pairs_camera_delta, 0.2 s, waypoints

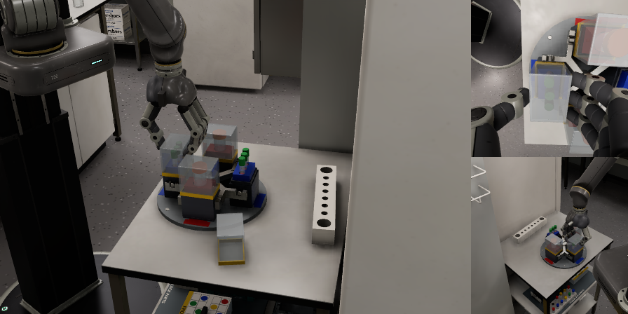R -141 -35 1379, 4 87 49, 97 8 -23, 52, tips 0 -39 175, 30 36 178, 0 36 178, -30 36 178. Base. Camera 1637, -2 -87 -50

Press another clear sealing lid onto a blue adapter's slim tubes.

position x=+0 y=-2 z=-1 rotation rx=+0.0 ry=-0.1 rz=+0.0 grip=+4 thumb thumb_x=+0 thumb_y=-2 thumb_z=+0 index index_x=+0 index_y=+4 index_z=+0 middle middle_x=+0 middle_y=+4 middle_z=+0 ring ring_x=+0 ring_y=+4 ring_z=+0 | base forward=+0 left=+0 turn_left=+0.0
